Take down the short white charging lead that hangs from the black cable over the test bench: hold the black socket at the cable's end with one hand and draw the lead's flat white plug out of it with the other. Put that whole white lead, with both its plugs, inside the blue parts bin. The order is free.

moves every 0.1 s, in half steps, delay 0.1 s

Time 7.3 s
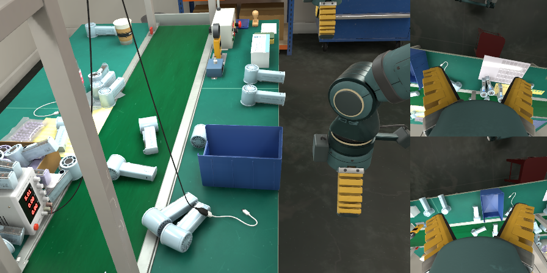C537 R569613498500600500488500401087e645537472 L554634380500600500487500401087e611539340

hold
R500504500 L500504500
R500516500e500516500 L500516500e500516500
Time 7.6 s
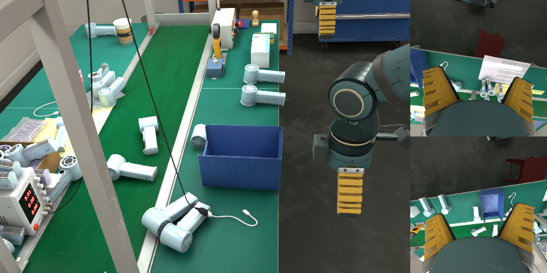C537 R569613498500600500488500401087e645537472 L554635380500600500487500401087e611539340

R500530500e500532500 L500530500e502532499
R500542500e500542500 L500542500e500542500
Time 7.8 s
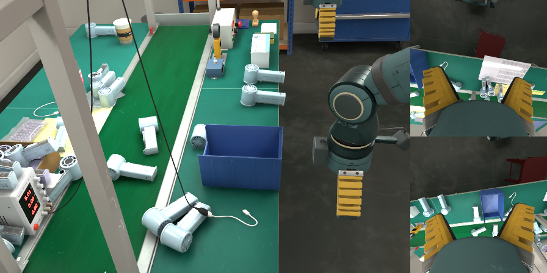C537 R569615498500600500488500401087e644538472 L554637380500600500487500401087e611540340

R498548501e498542501 L500550500e496542501
R500550500e498542501 L500550500e496544501
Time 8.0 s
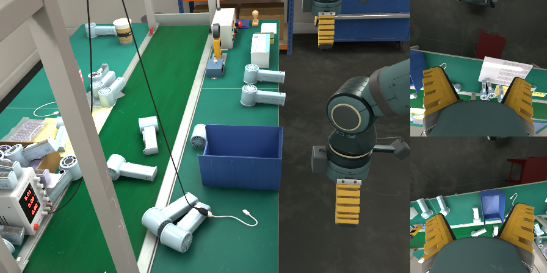C537 R569620498500600500488500401087e644542472 L554642380500600500487500401087e611544340

R500544500e500540500 L500542500e500542500
R500538500e502540499 L500538500e502540499
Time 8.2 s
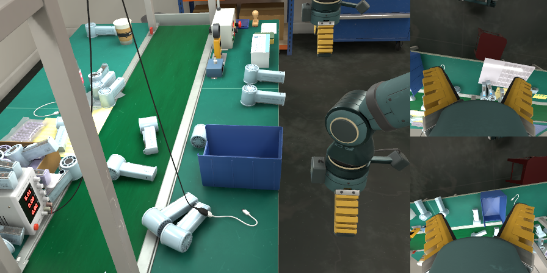C537 R569626498500600500487500401087e644547472 L554648380500600500487500401087e611549340

R500540500e500540500 L500540500e500540500
R500540500e500540500 L500540500e500540500
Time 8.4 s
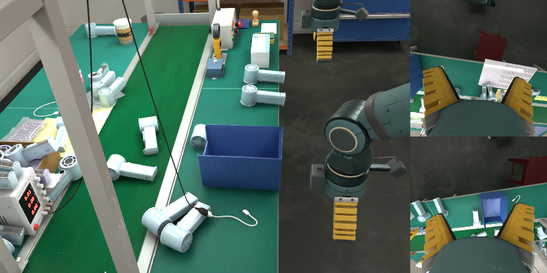C537 R569630498500600500488500401087e644552472 L554652380500600500487500401087e611554340

R500540500e500540500 L500540500e500540500
R500540500e500540500 L500540500e500540500
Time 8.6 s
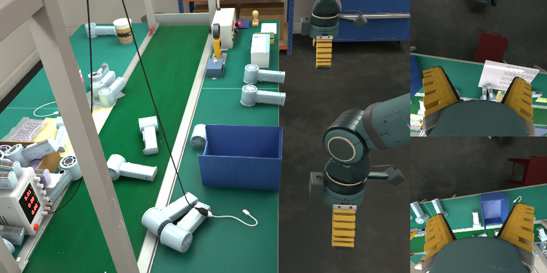C537 R569635498500600500488500401087e644556472 L554657380500600500487500401087e611558340

R500538500e500540500 L500540500e500540500
R500532500e502540499 L500534500e504538499
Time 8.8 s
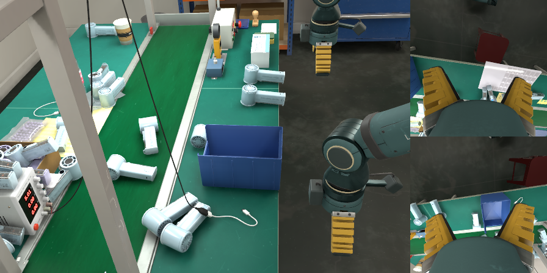C537 R569639498500600500488500401087e644561472 L554661380500600500487500401087e611563340

R500520500e504530499 L500518500e506528498
hold
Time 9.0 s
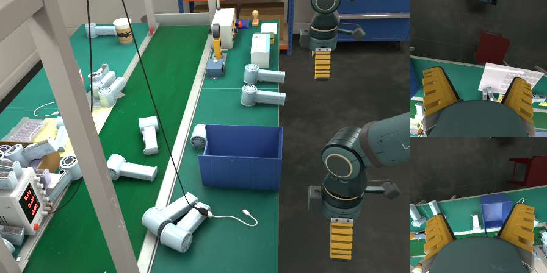C537 R569642498500600500488500401087e644565472 L554664380500600500487500401087e611567340

hold
hold
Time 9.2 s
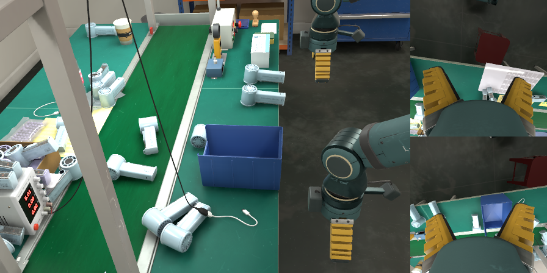C537 R569642498500600500488500401087e645567472 L554664380500600500487500401087e612569340

R500502500
L500502500
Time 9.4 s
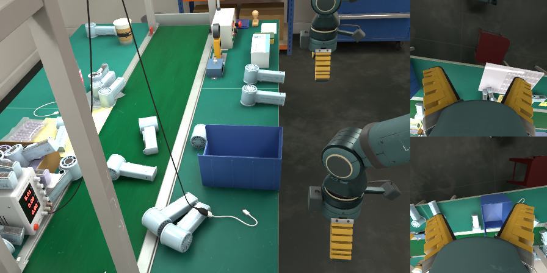C537 R569643498500600500488500401087e645567472 L554664380500600500487500401087e612568340

R497500497 L497502503501500502500
R491500492499498502500 L488506514501500504500
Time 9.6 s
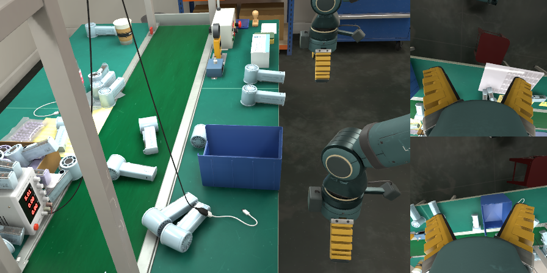C537 R569643498500600500487500401087e645567472 L554664380500600500487500401087e612568340

R481500485496496507493 L473510529505498509492
R468498476491496513500 L456516549507496517500
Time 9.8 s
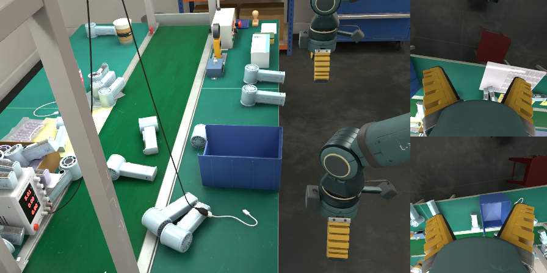C537 R568642497499600499489499401087e644567472 L552665383498600501488501401087e611569341

R457496469491494517486 L443520563509494522484
R452496464489492520500 L434524572510494526500
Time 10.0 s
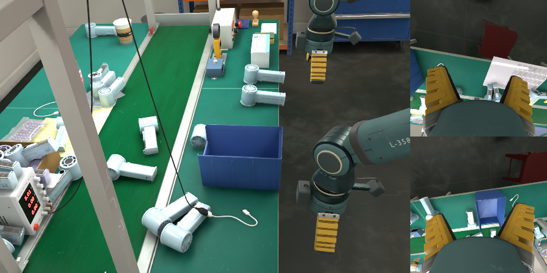C537 R563642494493600496490495401087e644567472 L547667389491599504489503401074e609570344

R449496463487490520479 L430524575510494528492
R449494461487490520500 L429526577510494528500
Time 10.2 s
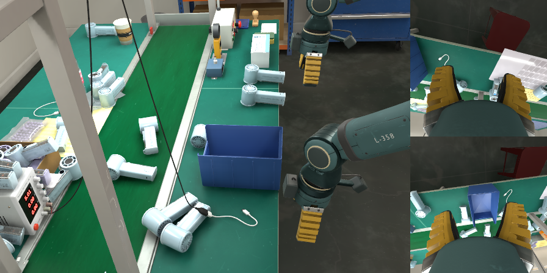C537 R558642490486599491494490401069e643567472 L540670397481598507491506401068e605573349

R451494462487492520493 L429524575512494528491
R451496462487492520500 L429524577513494530500
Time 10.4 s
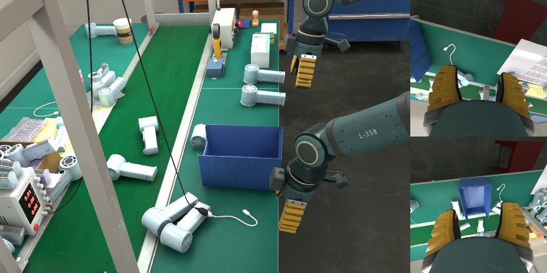C537 R552641485479597486499485401063e641568472 L532673405471595510493509401061e602577356

R451496462489492520492 L429524577511494530491
R449494461487492520500 L429524577511494530500
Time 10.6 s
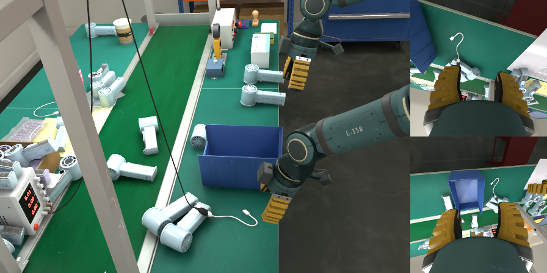C537 R547641481472594481503481402057e640569473 L524675414461591514494513401053e600581364

R449494461487492520492 L430528573511494530492
R451496462487490520500 L429534571513494530500
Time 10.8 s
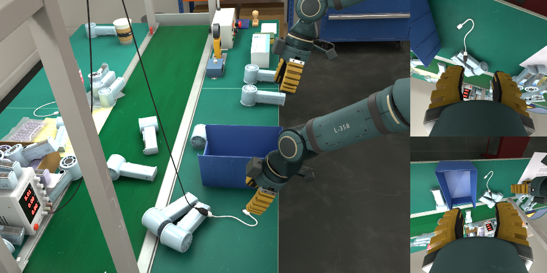C537 R541640477466591476508477403051e638570473 L516678422451586517495516401046e598587373

R451496462487490520492 L431546562512494528493
R449496461487492520500 L431564550510494526500
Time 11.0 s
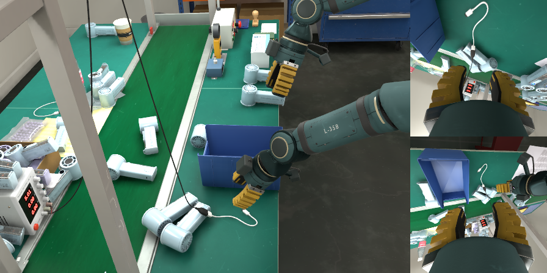C537 R536639473460587470514473405044e636572474 L509682430442579519495520402040e597594381

R449494463489492520492 L437574533509496524495
R454494464489492520500 L444578523509496522500
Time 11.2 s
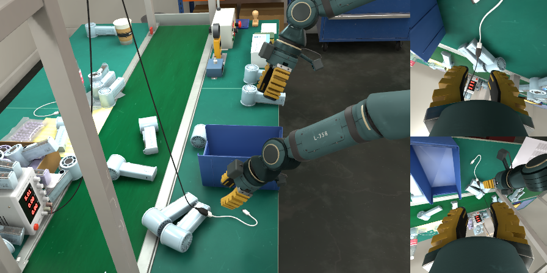C537 R530639469455582465518470406038e633574475 L502690434435573520495523403035e596604389

R462496472490494515497 L458564514508496519500
R475496480493496511500 L474544510504498513500
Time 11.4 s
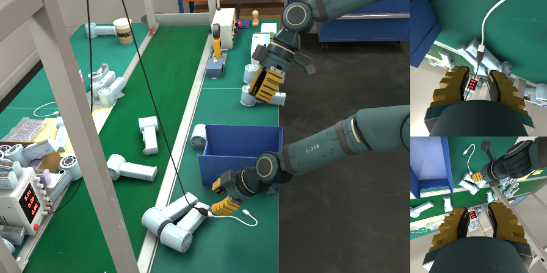C537 R525638465450577461523468408034e631576476 L496698437430568522495525403034e595616396

R486498488496498507500 L485526505502500508500
hold
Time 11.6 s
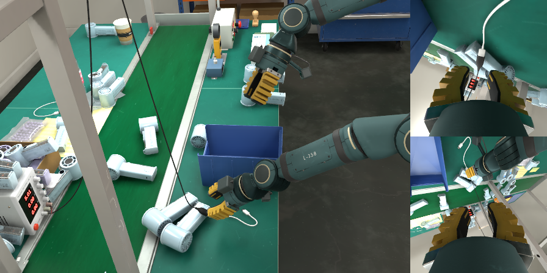C537 R523638463448575458525467409034e629578476 L494702438427565522494526404034e595623399

L498502499501500502497
hold
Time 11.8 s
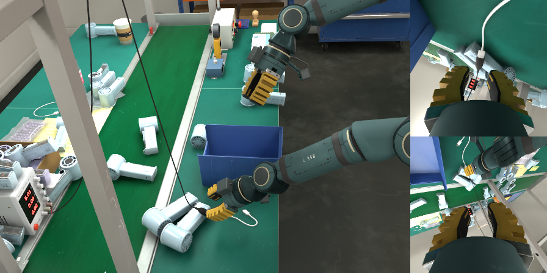C537 R522638463448574458526467409034e629578477 L493703438427564523494527404034e595625399

hold
hold
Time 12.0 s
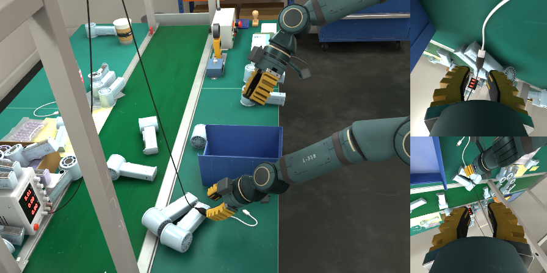C537 R522638463448574458526467409034e629578477 L493702438427564523494527404033e595625400

hold
L494506500
L486512502498498499500
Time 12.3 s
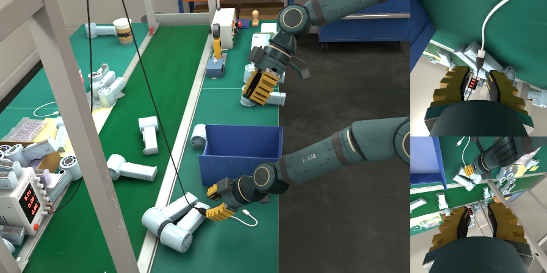C537 R522638463448574458526467409034e629578477 L493703438427564523494527404033e595625400

L476520505
L471522509498498499500
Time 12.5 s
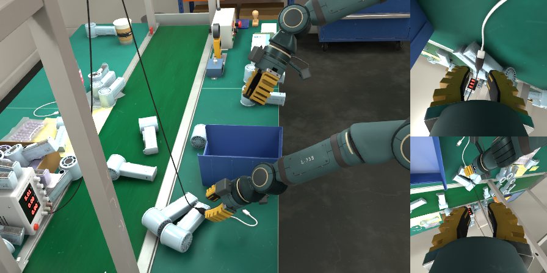C537 R522638463448574458526467409034e629578477 L492704438427565522494526404033e594628399

L472522504
L476520505498500501500
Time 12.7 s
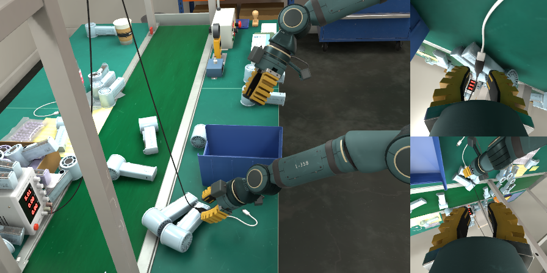C537 R522638463448574458526467409034e629578477 L489706439427565520495525403033e591633397

L485516505
L490510503
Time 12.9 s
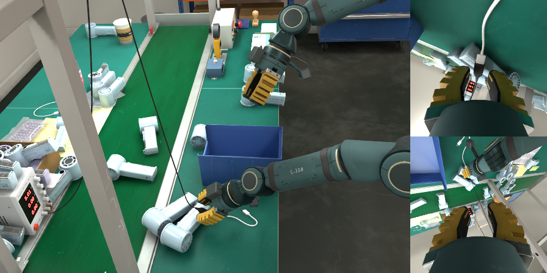C537 R522638463448574458526467409034e629578477 L486708439427565520495524403033e589639394

L494502502
hold
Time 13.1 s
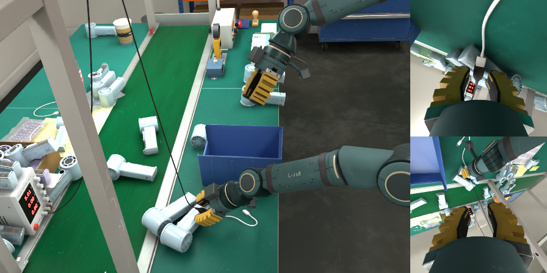C537 R522638463448574458526467409034e629578477 L485709440427565520495524403033e588642394

hold
L500500500500500500467
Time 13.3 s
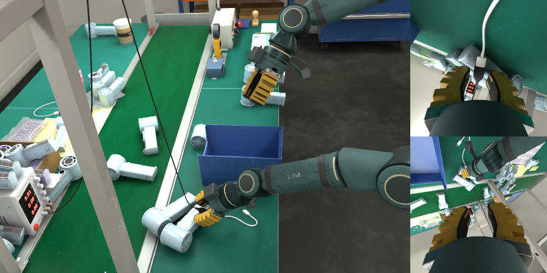C537 R522638463448574458526467409034e629578477 L485710440427565520495524403033e588643393

hold
hold
hold
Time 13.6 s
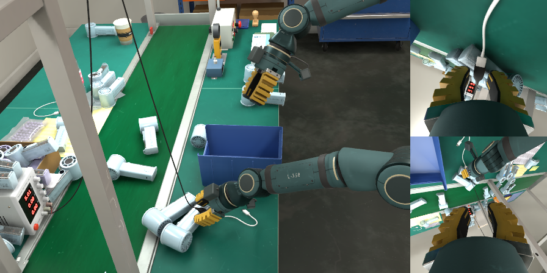C537 R522638463448574458526467409034e629578477 L485710440427565520495524403033e588643393

hold
hold
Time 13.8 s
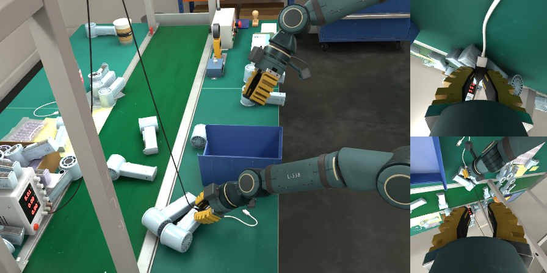C537 R522638463448574458526467409034e629578477 L485710440427565520495524403015e588643393

hold
hold
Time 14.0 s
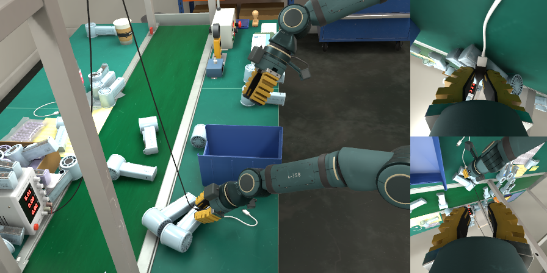C537 R522638463448574458526467409034e629578477 L485709440427565520495524403014e588643393

hold
hold
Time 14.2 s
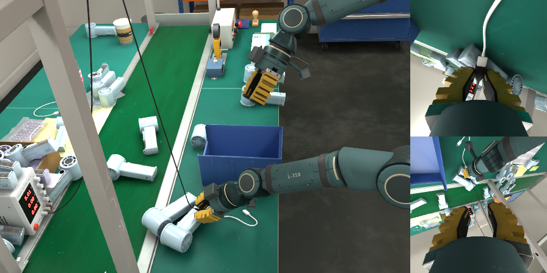C537 R522638463448574458526467409034e629578477 L485709440427565520495524403014e588643393

R499502498499498502500 L504492501501502502500
R498506494496496507500 L512480499501504502500
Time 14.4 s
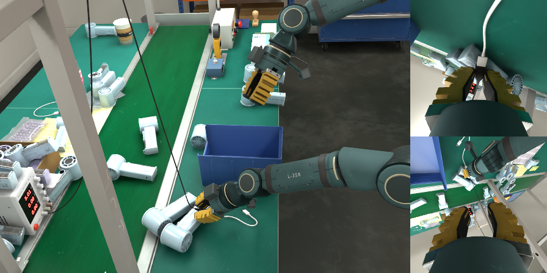C537 R522638463448574458526467409034e629578477 L485709440427565520495524403014e588643393

R498510492492494515500 L524460497501508504500
R497516488487490520500 L534442496504512505500
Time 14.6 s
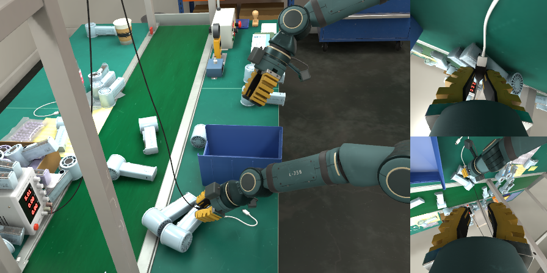C537 R522638462446572456528467410034e629579478 L486708440427565521494524403014e589638395

R498518486485488525500 L536426496505516509500
R495520485483488528500 L531416493503520512500
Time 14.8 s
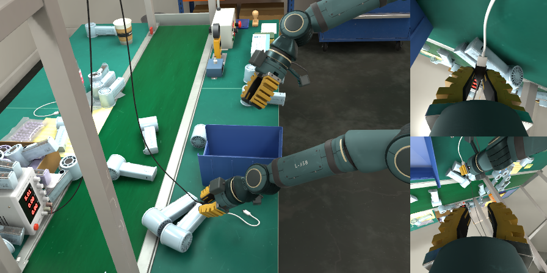C537 R522640461443566451534465413034e630581481 L490701439426562525489526404014e592628397

R492520481481488528500 L522406491504524513500e526410488
R488522474483488528496 L514402490506526515500
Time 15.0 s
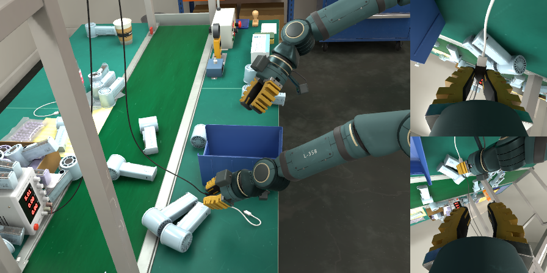C537 R521642459439557445541464416034e630585487 L493692438425559532481526406014e596617398

R482522468487490525500 L510402491507528517500
R475522464487492520500 L508402491507530517500
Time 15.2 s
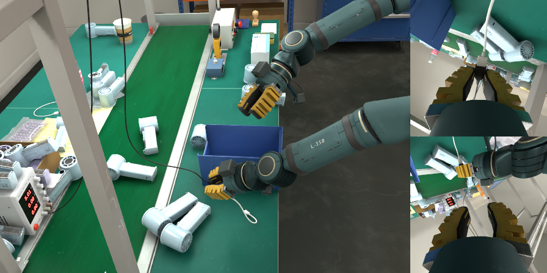C537 R520645456436547439549463421034e630591492 L495682437426554540470527408014e598608395

R473522464489494518496 L510400491507530517500
R473520466492494515495 L508404491507530517500e502446443
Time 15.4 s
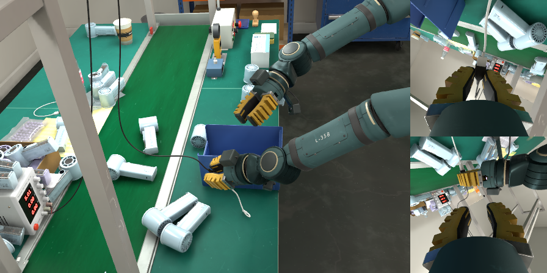C537 R517647452435538435554464424032e628599496 L496671436427548549459527413014e598601390

R475518466493494512500 L508408491506528515500e504454449
R478518469493494511500 L508418491506524513500
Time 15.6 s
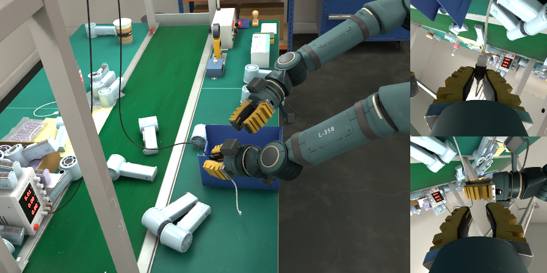C537 R514649449434533432558465427028e625605498 L497660435430542558448526419014e599594384

R485514477494496508500 L504440493505518511500
R490508486495498506500 L501464498502512508500
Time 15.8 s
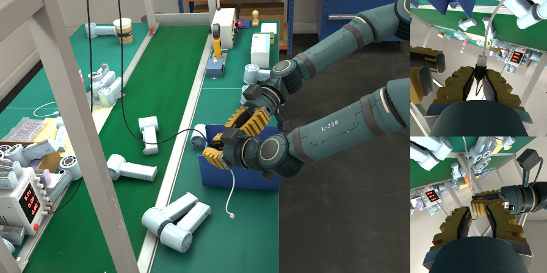C537 R512651445435528430561465429028e622610498 L498651434434537565439525425014e599590379

L500482500
hold
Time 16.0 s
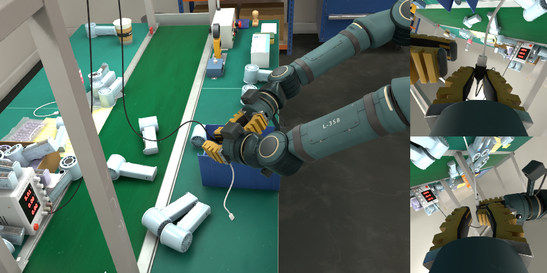C537 R511652444435525429563465430028e620613499 L499647434436534569435524428014e599588377

hold
hold
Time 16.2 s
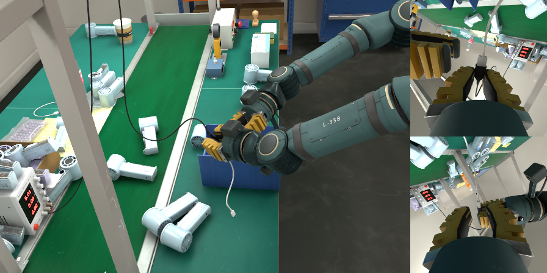C537 R510652443435525429563465430028e620614499 L499646434437534569435524428014e599588376

R500502500
hold
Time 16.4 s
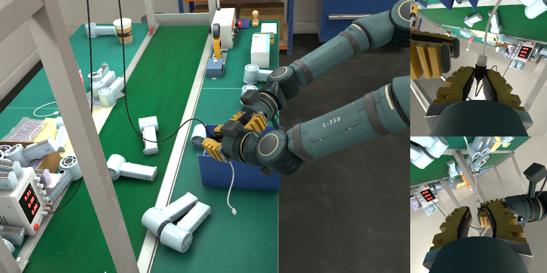C537 R510652443435525429563465430028e620614499 L499646434437534569435524428014e599588376

hold
hold
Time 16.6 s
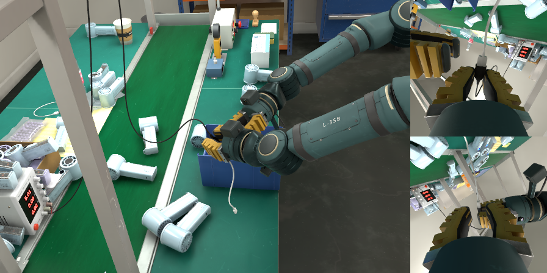C537 R510652443434525429563465430028e620614499 L499646434436534569435524428014e599588376

hold
hold
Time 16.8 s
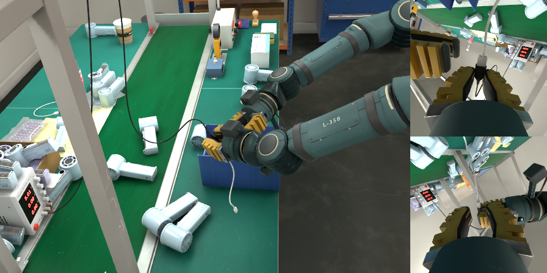C537 R510652443434525429563465430028e620614499 L499646434436534569435524428014e599588376

hold
hold
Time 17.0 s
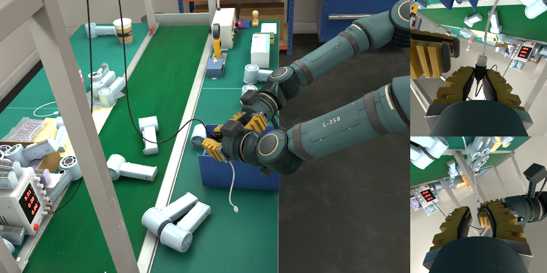C537 R510652443434525429563465430028e620614499 L499646434436534569435524428014e599588376

hold
hold
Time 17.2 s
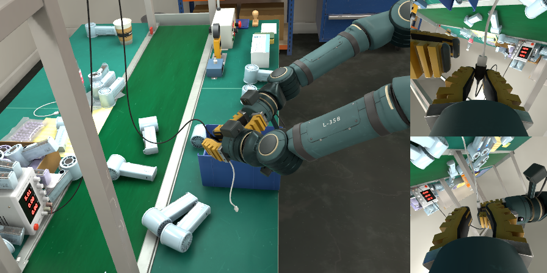C537 R510652443434525429563465430028e620614499 L499646434436534569435524428014e599588376

R494504493
R487506485500498500500
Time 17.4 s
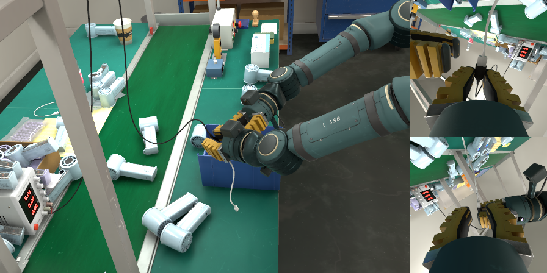C537 R510652443434525429563465430028e620614499 L499646434436534569435524428014e599588376

R479510477498496501500
R471510471498496499500
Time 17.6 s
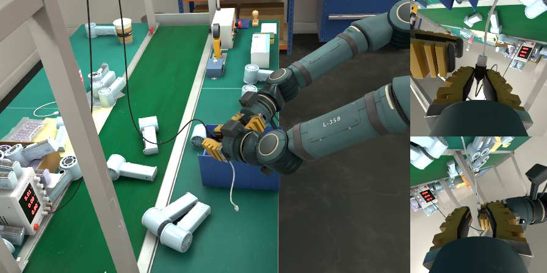C537 R509653442435525428563465431028e619615498 L499646434436534569435524428014e599588376

R473510471
R478508475
